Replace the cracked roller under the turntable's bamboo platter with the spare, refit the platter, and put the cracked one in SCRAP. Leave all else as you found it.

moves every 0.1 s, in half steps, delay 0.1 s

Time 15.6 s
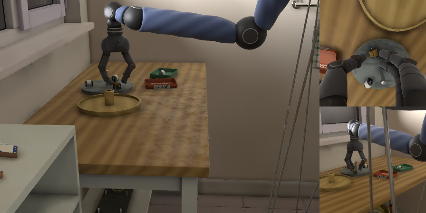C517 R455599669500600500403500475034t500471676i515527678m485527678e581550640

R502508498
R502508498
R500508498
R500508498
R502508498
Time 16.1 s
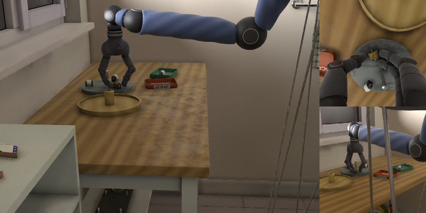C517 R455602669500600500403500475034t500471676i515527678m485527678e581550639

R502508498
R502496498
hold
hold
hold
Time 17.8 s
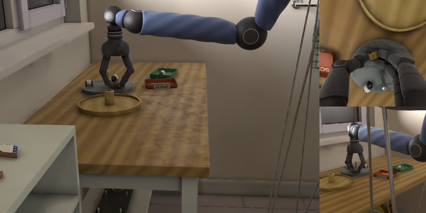C517 R455603668500600500403500475018t500480676i515522678m485519677e581551639

hold
Rt500503499
Rt500504499
R502494498
R502486498
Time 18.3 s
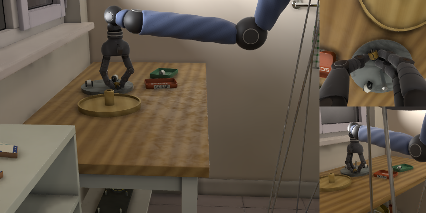C517 R455603668500600500403500475017t500480676i515522679m485517677e581551639

R502478498i500493498m500499500
R502468500
R510464502500504500500
R526468510500514500500
R549476519500526500500
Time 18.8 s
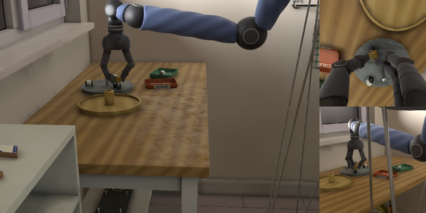C517 R457596669500600500403500478016t500481676i515522679m485516677e582551640

R572482532500536500500t500505499i500492498
R591492541500546498500t500506498i500491497m500499499
R605498549500554498500t500507497i500490497m500498499
R611502550500558498500t500508497m500497499
R606508547500556498500t500509496i500489496m500497499
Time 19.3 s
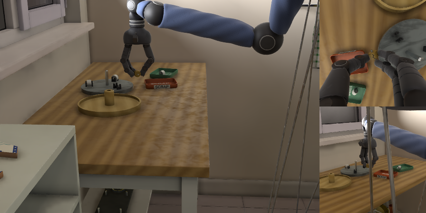C517 R479594680499600500402499518015t500481676i515522679m485515676e598557647

R589514539500548498500t500510496i500487496m500496499
R572518532500536498500
R552520522502526498500t500509497
R526518510502514498500t500508497i500488496m500501500
R510514502500506498500t500504499i500490497m500503501
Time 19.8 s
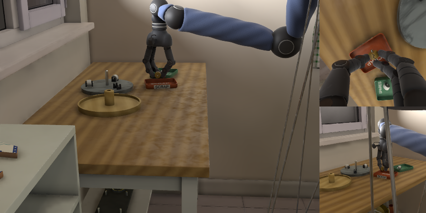C517 R499598689499600500414499551012t500482676i515522679m485511675e617561652

Rt500502500i500492498m500505502
R502500498
Rt500504499
Rm500501500
R502498500
R502502500
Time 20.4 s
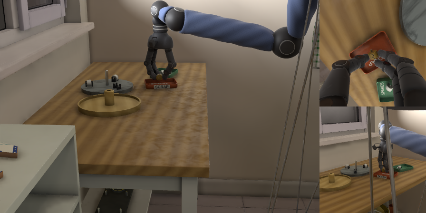C517 R499600689500600500415500552016t500480677i515522679m485516677e618562652

R502510500
R502518498
R502520498
R502516498
R501510496
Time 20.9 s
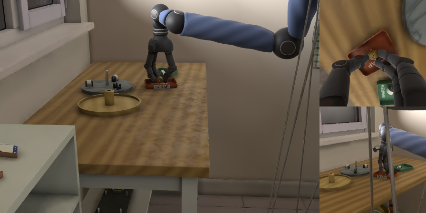C517 R499604690500600500415500552016t500480677i515522679m485516677e618562650

R499504496
hold
hold
Rt500504498i500494498
R502498498t500502499i500497499
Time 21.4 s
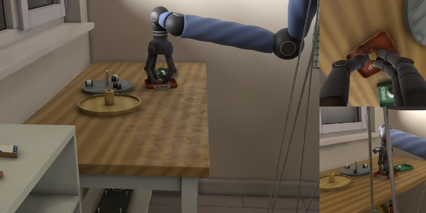C517 R499606689500600500415500552016t500480677i515522679m485516677e618562649

R502500498t500499500i500501500
Rt500498500i500502500m500502500
Rt500497500i500503500m500504500
R502494498t500496500i500504500m500505500
R502488498t500493500i500507500m500508501e496496513
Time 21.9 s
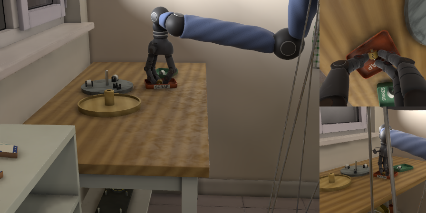C517 R499606689500600500415500552021t500478677i515524679m485518677e618562649

R502480498i500504500m500507501e495496517
R500470502i500501500e495496517
R501464508500504500500m500503501e493494519
R504466528500514500500i500499499e492492526
R507472547500524500500e488490528
